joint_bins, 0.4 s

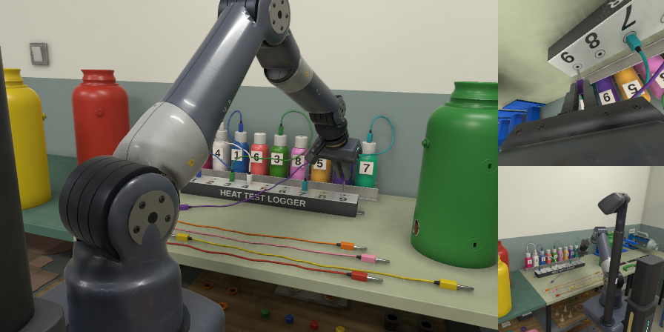R joints 18 51 64 0 30 1, 712 -217 107, 55 -19 -82, 32 95 0, 12. Torso joints 432. Base. Camera -308 -289 375, 92 31 -25, 32 -95 2

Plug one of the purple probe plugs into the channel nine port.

128 132 124 130 126 128 0 128 128 128 128
